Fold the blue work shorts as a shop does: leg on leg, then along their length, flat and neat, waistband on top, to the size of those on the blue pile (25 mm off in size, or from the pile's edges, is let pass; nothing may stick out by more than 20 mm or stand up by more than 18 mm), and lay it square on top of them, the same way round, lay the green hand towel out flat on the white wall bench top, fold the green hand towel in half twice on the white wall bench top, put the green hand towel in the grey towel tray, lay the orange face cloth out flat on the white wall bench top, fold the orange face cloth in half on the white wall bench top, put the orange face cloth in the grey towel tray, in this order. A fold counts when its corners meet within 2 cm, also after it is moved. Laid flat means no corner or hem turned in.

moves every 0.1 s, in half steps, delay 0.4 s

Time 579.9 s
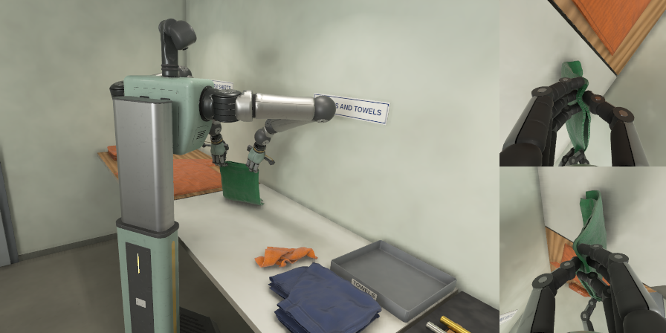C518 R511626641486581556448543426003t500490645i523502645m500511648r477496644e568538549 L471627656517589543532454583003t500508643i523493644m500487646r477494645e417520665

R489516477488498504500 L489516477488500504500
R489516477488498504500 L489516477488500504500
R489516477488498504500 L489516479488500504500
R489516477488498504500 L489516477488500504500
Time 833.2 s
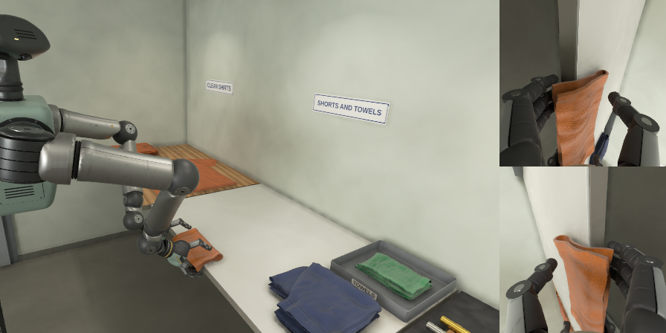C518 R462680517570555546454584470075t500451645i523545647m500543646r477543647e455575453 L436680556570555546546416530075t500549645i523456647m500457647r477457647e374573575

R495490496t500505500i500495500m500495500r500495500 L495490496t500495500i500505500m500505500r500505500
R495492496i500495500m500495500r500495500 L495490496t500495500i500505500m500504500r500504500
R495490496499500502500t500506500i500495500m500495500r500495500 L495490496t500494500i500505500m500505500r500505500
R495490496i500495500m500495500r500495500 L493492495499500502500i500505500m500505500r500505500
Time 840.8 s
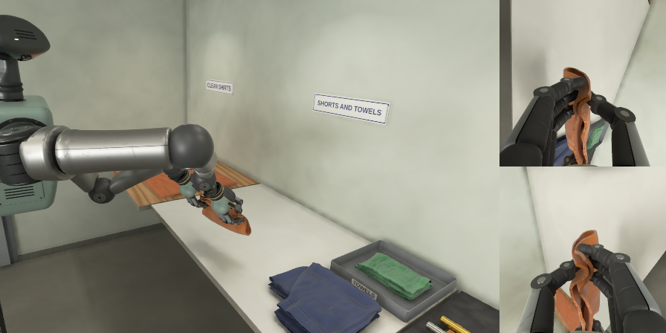C518 R494633515545576546446565446003t500491643i523503645m500512646r477504645e468544414 L462633548545577546554436554004t500510643i523495645m500489646r477494645e365622537

hold
hold
hold
R496498501
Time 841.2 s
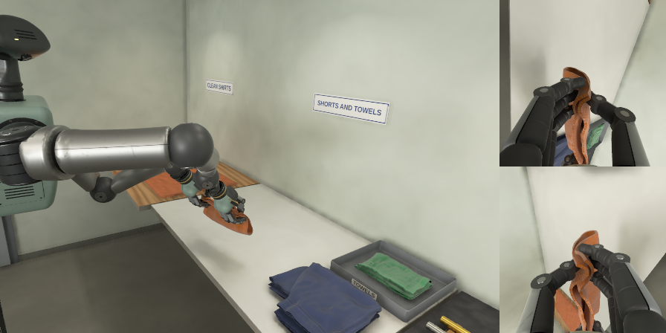C518 R496632515545577546447564445003t500491643i523503645m500512646r477504645e468544414 L463632548545577546554436554004t500510643i523495645m500488646r477494645e365621537

R495498502 L497498503
hold
hold
hold
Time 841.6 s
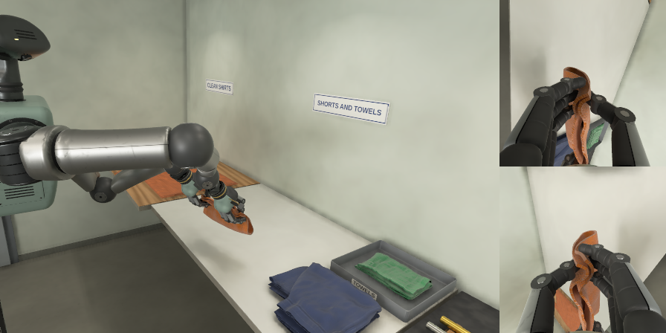C518 R496632515545577546447564445003t500491643i523503645m500512646r477504645e468544414 L463632548545577546554436554004t500510643i523495645m500488646r477494645e365621537

hold
hold
L496498499
B503499499
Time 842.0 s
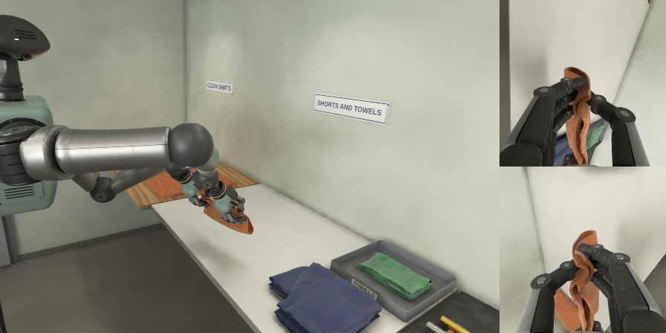C518 R496632515545577546447564445003t500491643i523503645m500512646r477504645e468544414 L463632548545577546554436554004t500510643i523495645m500488646r477494645e365621537

B508496498
B513494497
B518491496
B523489494
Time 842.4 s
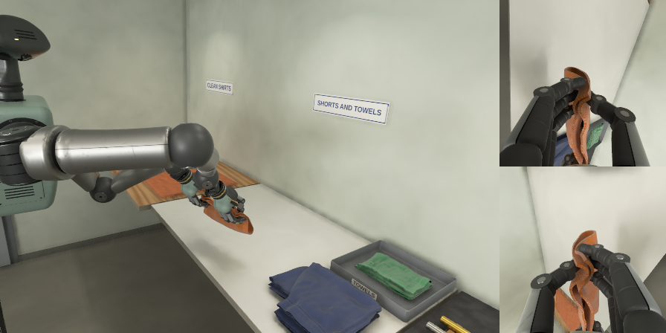C518 R496632515545577546447564445003t500491643i523503645m500512646r477504645e468544414 L463632548545576546554436554004t500510643i523495645m500488646r477494645e365621537

B527487493
B532485492
B536483492
B539481491
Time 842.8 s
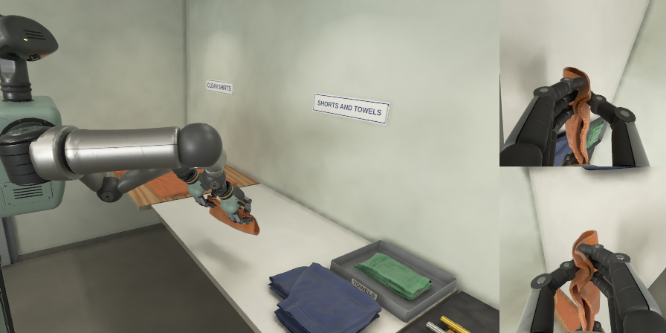C518 R503632515546577545446564445003t500491643i523503645m500512646r477504645e473544414 L471632547545576546554436554004t500510643i523495645m500488646r477494645e372621537

B542479490
B546477489
B549476488
B551475487
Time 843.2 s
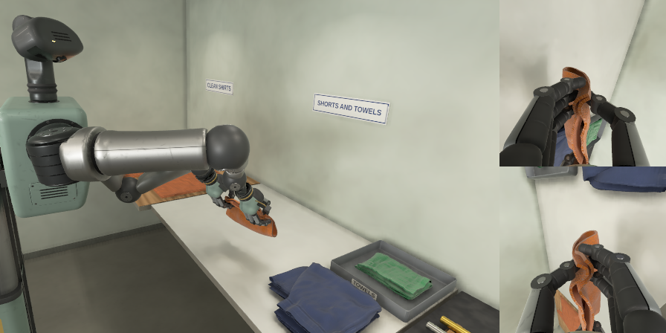C518 R521632512547577544445564447003t500491643i523503645m500512646r477504645e487544412 L489632546547576545556436552004t500510643i523495645m500488646r477494645e389621538

B553475487
B553474487
R496496501 L496496501 B554473487
B556472486
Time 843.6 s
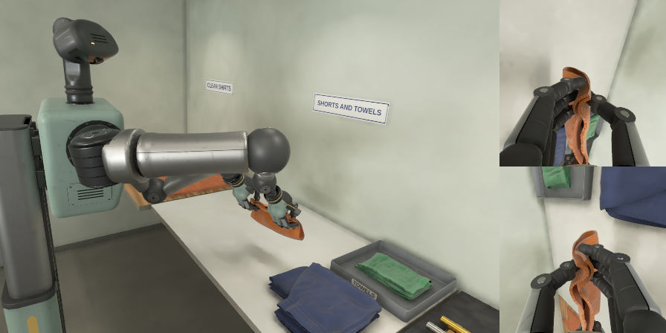C518 R550632508548577542443564449003t500491643i523503645m500512646r477504645e514544409 L519632542548576543558436550004t500510643i523495645m500488646r477494645e421621539

B556473486
B555473486
B554474487
B553475487
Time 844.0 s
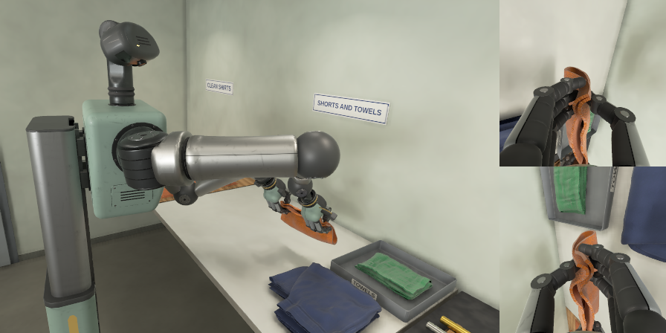C518 R574632503550577540441564451003t500491643i523503645m500512646r477504645e532544406 L545632539550576541559436548004t500510643i523495645m500488646r477494645e443621538

B550476488
B549476488
B545478489
B542480490
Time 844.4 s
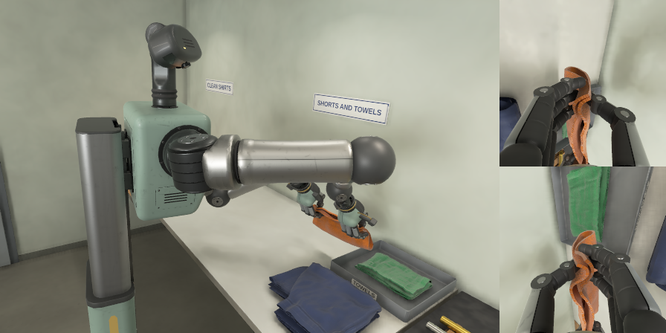C518 R603632496551577538439564454003t500491643i523503645m500512646r477504645e557544400 L576632533551577539562436546004t500510643i523495645m500488646r477494645e474621537

B539481491
B534483491
B531485492
B526488494
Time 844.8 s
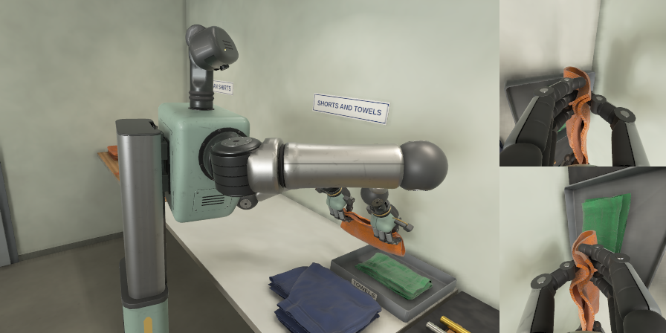C518 R628632489553577536437564456003t500491643i523503645m500512646r477504645e579544395 L602632527553577537563436543004t500510643i523495645m500488646r477494645e501622534

B522490495
B517492496
B513494497
B507496498
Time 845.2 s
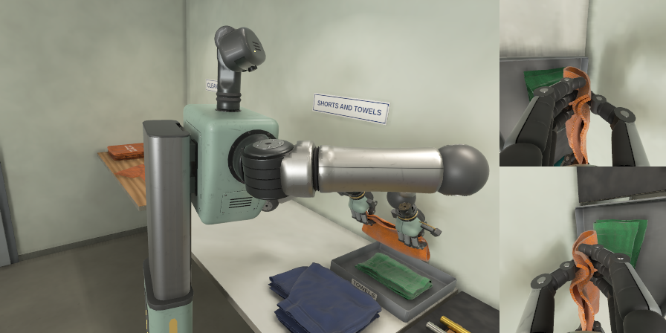C518 R645632483554577535436564457003t500491643i523503645m500512646r477504645e595544390 L620632522554577536564436542004t500510643i523495645m500488646r477494645e520622532

hold
hold
hold
hold
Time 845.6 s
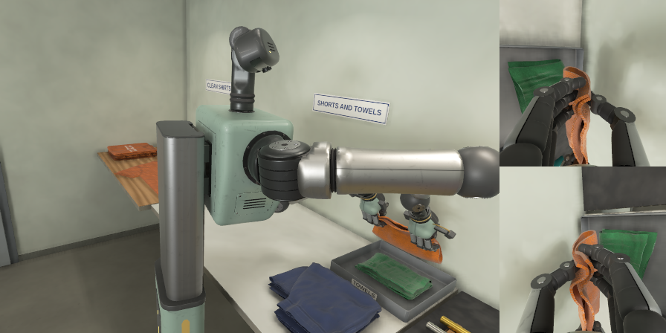C518 R653632481554577534436564458003t500491643i523503645m500512646r477504645e602544388 L628632520554577535565436541004t500510643i523495645m500488646r477494645e530622531

hold
hold
hold
hold
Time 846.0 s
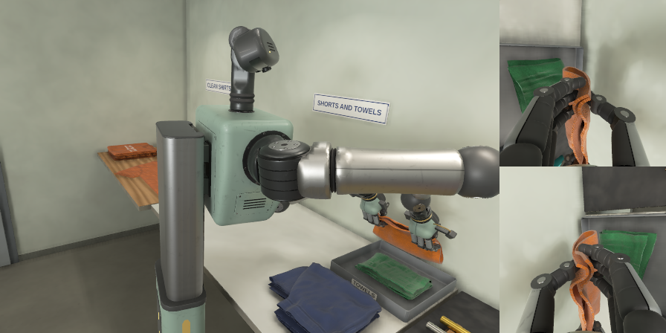C518 R653632480554577534436564458003t500491643i523503645m500512646r477504645e603544388 L628632519554576535565435541004t500510643i523495645m500488646r477494645e531622530

hold
hold
hold
hold
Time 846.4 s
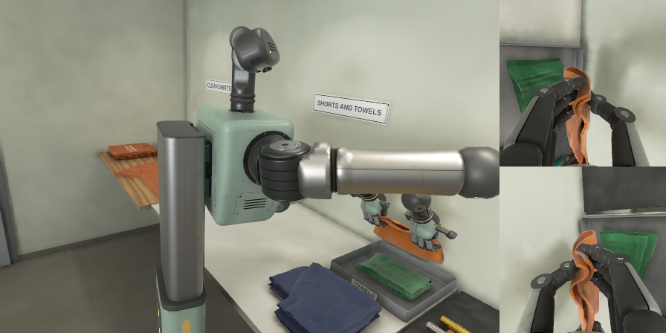C518 R653632480554577534436564458003t500491643i523503645m500512646r477504645e603544388 L628632519554577535565436541004t500510643i523495645m500488646r477494645e531621530

R499500502 L499500504
R501502504 L501502504
R502504507 L502504507
R503508510 L503508510
R507512511 L506512513
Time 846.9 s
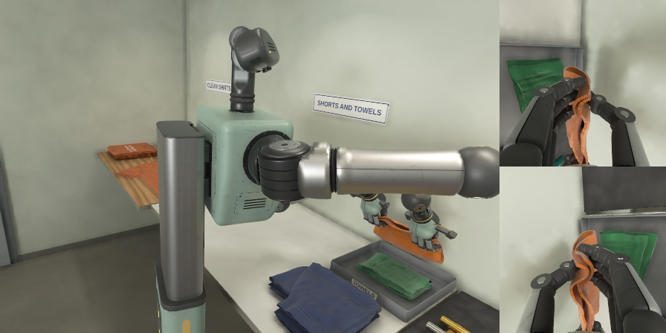C518 R653632480554577534436564458003t500491643i523503645m500512646r477504645e603544388 L628632519554577535565436541004t500510643i523495645m500488646r477494645e531621530

R508514513 L508516513
R509518516 L507520515
R509524516 L507522515
R508526513 L505526515
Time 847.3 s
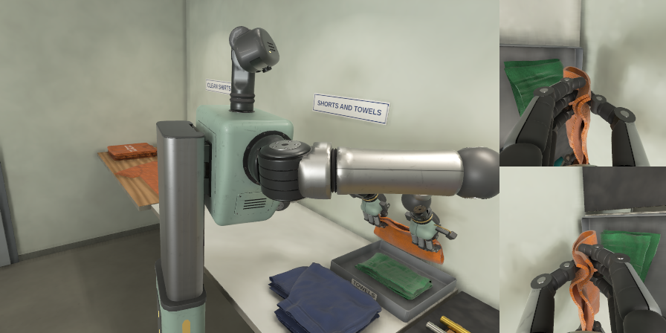C518 R654634482554577534436564458003t500491643i523503645m500512646r477504645e604545389 L629634521554576535565436541004t500510643i523495645m500488646r477495645e531620533

R506526513 L506528513
R505528510501498498500 L503530510498498499500
R504530508 L501528509
R501530504 L500530506
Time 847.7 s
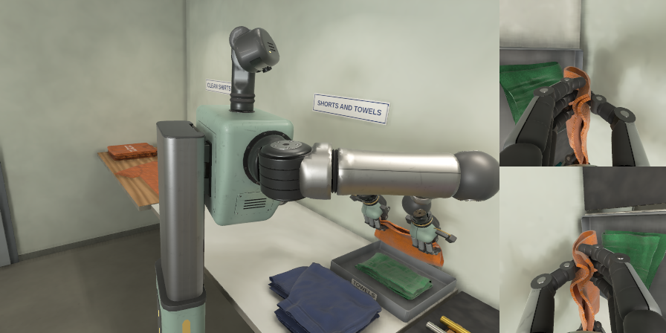C518 R657638485554577534435564458003t500491643i523503645m500512646r477504645e605548393 L632638524554576535565436541004t500510643i523495645m500488646r477495645e533617540

R497530501 L497530503
R494532498502500501500 L494532500
R491532495 L491532497
R490528492 L488530491
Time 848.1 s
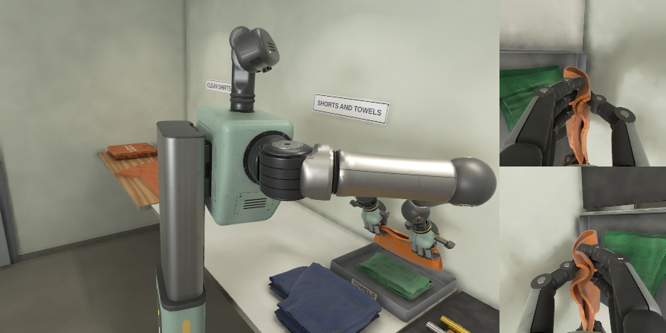C518 R659645487554576535436564458003t500491643i523503645m500512646r477504645e605552397 L633645526554577535564436542004t500510643i523495645m500488646r477495645e533613548

R484526490 L484524490
R477522487e498510499 L477522487
R472518483e499502497 L472518483
R470516483e497510490 L470518483
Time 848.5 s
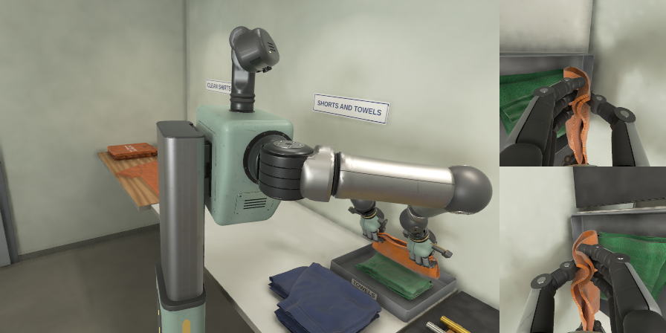C518 R658652487554576535436564458003t500491643i523503645m500512646r477504645e605557397 L633653526554577535564436542004t500510643i523495645m500488646r477495645e533611553

R473518482e497512490 L470520483
R476520485e498512495 L474520484
R478522486e498514495 L478522486
R479522488e498516495 L481520489
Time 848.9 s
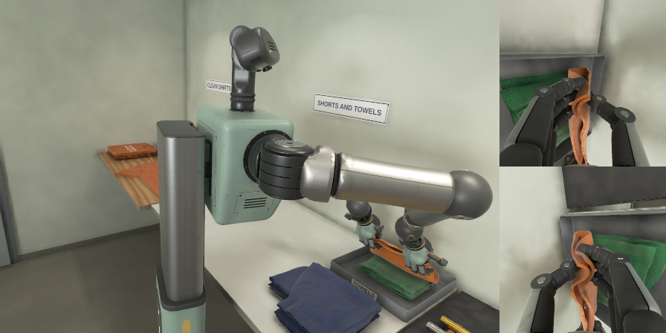C518 R654658484554576535436565458003t500491643i523503645m500512646r477504645e605558396 L628658523554577535564436542004t500510643i523495645m500488646r477495645e531612555

R481522489 L481522489
R483520489 L484520492
R486516493 L486518493
R489512496 L489514496
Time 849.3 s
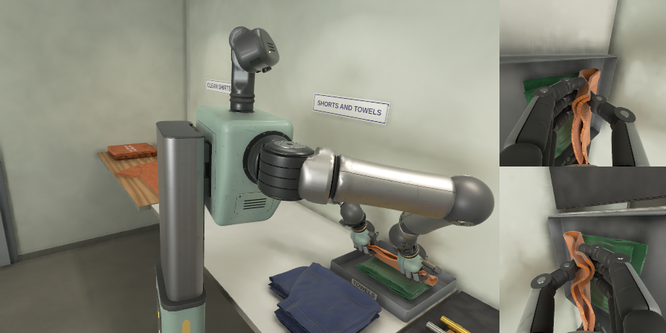C518 R649662481554576535436564458003t500491643i523503645m500512646r477504645e604561393 L623663519554577535564436542004t500510643i523495645m500488646r477495645e529613555

R491510497 L492510497
R492506497 L494506498
R494504498 L494502498
L496500499
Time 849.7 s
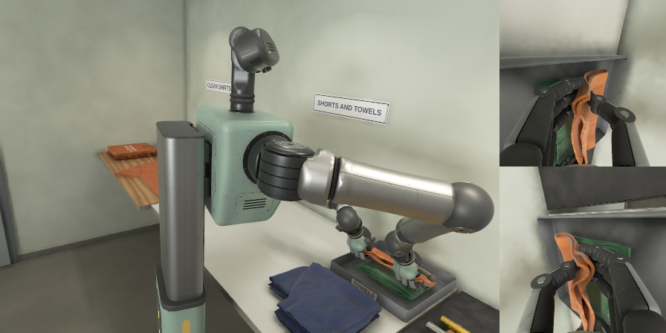C518 R645667478554576535436565458003t500491643i523503645m500512646r477504645e604563392 L620668517554577535564436542004t500510643i523495645m500488646r477495645e528613556

hold
hold
hold
hold
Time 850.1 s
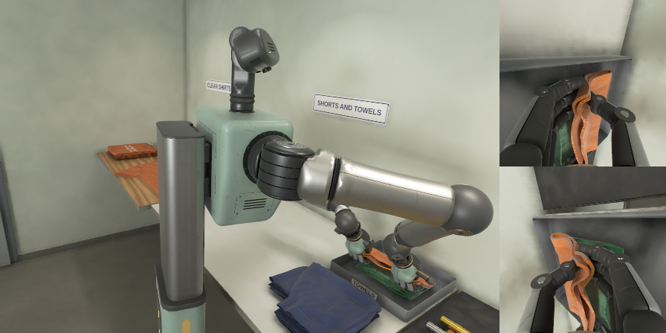C518 R644669478554576535436564458003t500491643i523503645m500512646r477504645e604565391 L619670517554577535564436542004t500510643i523495645m500488646r477495645e528613557

R496496499 L494498498
R492496497t500504498i500502500m500495498r500501500 L493498495t500496499i500498500m500505499r500499500
R493496495t500497500i500508501m500500499r500507501 L493496495t500503501i500493501m500499500r500493501
R493496495t500496502i500509502m500499500r500507502 L493494495t500504502i500493502r500493502
R495494496t500492502i500511502m500503501r500510502 L492492497t500508502i500491502m500496500r500490502
R494492498i500505501m500501500r500505501 L494492498t500506502i500496501m500498500r500496501
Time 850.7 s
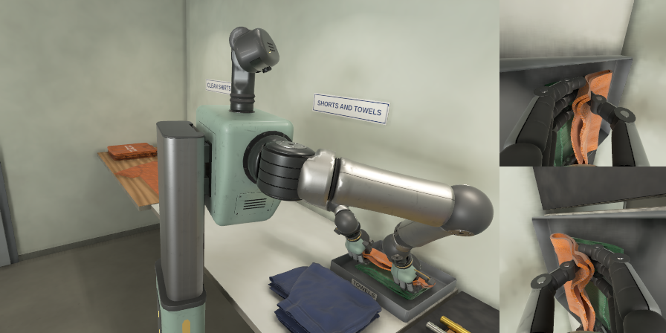C518 R644669478554576535436565458003t500491643i523503645m500512646r477504645e604565391 L618670516554577535564436542004t500510643i523495645m500488646r477495645e528613557

R492492497t500492501i500506500m500504500r500506500 L492492497t500507501i500495500m500496500r500495500
R491492497t500498500i500501500m500501500r500501500 L491494497t500502500i500499500m500499500r500499500
R491494497t500497500i500504500m500504500r500504500 L491494495t500504500i500496500m500497500r500496500
R491494497t500499500i500502500m500502500r500502500 L491494495t500501500i500498500m500499500r500499500
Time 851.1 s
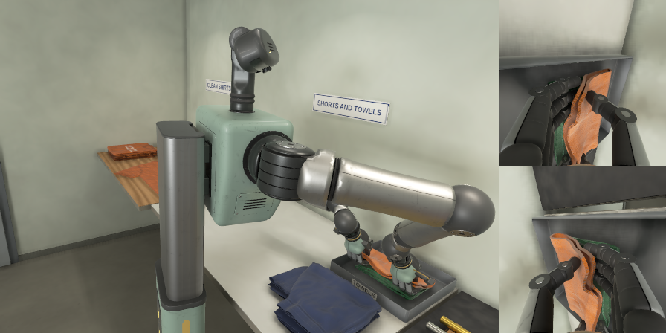C518 R643668477554576535436565458011t500485645i523513647m500514647r477514647e603564390 L617669515554577535564436542012t500515645i523486647m500485647r477485647e527614556

R491494495t500496500i500505500m500505500r500505500 L491494497t500504500i500495500m500496500r500496500
R491494495t500499500i500502500m500501500r500501500 L491494497t500501500i500499500m500499500r500499500
R491494495t500496500i500504500m500504500r500504500 L489494494t500504500i500496500m500496500r500496500
R489494494t500499500i500501500m500501500r500501500 L489494494t500501500i500499500m500499500r500499500
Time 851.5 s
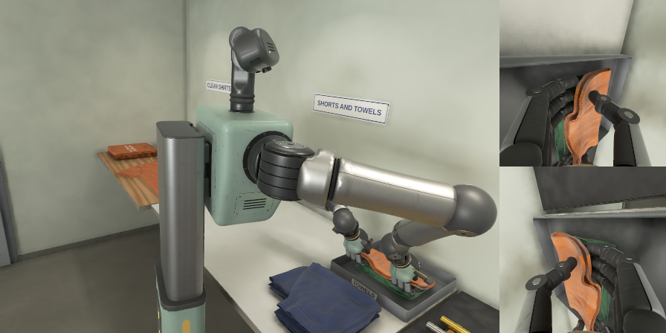C518 R641667476554576535436565458018t500481645i523517646m500517647r477517647e603563389 L616668514554577535564436542019t500519645i523483647m500483647r477483647e526616555

R489492494t500495500i500504500m500504500r500504500 L489494496t500504500i500496500m500496500r500496500
R489490496t500499500i500501500m500501500r500501500 L489492494t500501500i500499500m500499500r500499500
R489490496t500496500i500504500m500504500r500504500 L488490493t500504500i500496500m500496500r500496500
R487490495t500499500i500501500m500501500r500501500 L488488493t500501500i500499500m500499500r500499500
